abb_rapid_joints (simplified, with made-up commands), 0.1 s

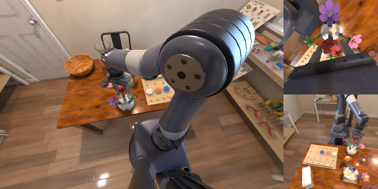R joints -38 16 99 0 64 65, 348 227 259, 2 1 -100, 45 89 2, 64. Torso joints 476. Base. Head -8 60. Camera 7 145 745, 50 -7 -86, -13 -99 0
MoveAbsJ [-38.2,15.5,99.1,-0.1,64.4,65.0], v10, fine, tool0;
g_MoveTo 64.4;
Set_torso [475.7];
Set_base [0.0,0.0,0.0];
Set_head [-7.6,59.7];

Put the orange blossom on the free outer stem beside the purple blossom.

MoveAbsJ [-38.2,15.2,98.8,-0.1,65.0,65.0], v20, fine, tool0;
